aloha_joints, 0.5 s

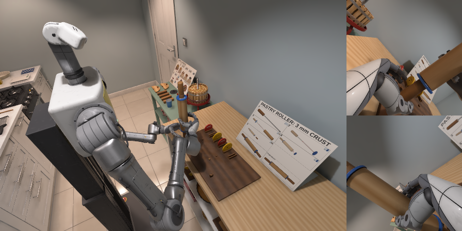R joints 14 33 -47 117 64 -10 59, 502 38 1082, -17 99 0, 99 17 0, 48, tips 13 17 134, 26 81 135, 7 81 135, -11 46 60. L joints -12 7 -22 83 -35 27 124, 497 64 924, 31 -95 0, -95 -31 -2, 57, tips 13 -14 134, 25 -88 136, 7 -88 135, -11 -88 132. Torso joints 907. Base. Camera 165 -694 1752, 27 73 -63, 90 -42 -10
[-0.207, 0.130, -0.392, 1.441, -0.607, 0.470, 2.161, 0.55, 0.013, -0.014, 0.134, 0.025, -0.088, 0.136, 0.007, -0.088, 0.135, -0.011, -0.088, 0.132, 0.239, 0.578, -0.817, 2.038, 1.122, -0.182, 1.025, 0.46, 0.013, 0.017, 0.134, 0.026, 0.081, 0.135, 0.007, 0.081, 0.135, -0.011, 0.046, 0.060, 0.907, 0.000, 0.000, 0.000]

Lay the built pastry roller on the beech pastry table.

[-0.259, 0.249, -0.376, 1.543, -0.576, 0.479, 2.227, 0.57, 0.013, -0.013, 0.134, 0.025, -0.089, 0.136, 0.007, -0.089, 0.135, -0.011, -0.089, 0.132, 0.197, 0.644, -0.655, 2.188, 1.007, -0.399, 1.172, 0.32, 0.015, 0.053, 0.125, 0.024, 0.064, 0.132, 0.006, 0.065, 0.130, -0.011, 0.046, 0.060, 0.907, 0.000, 0.000, 0.000]
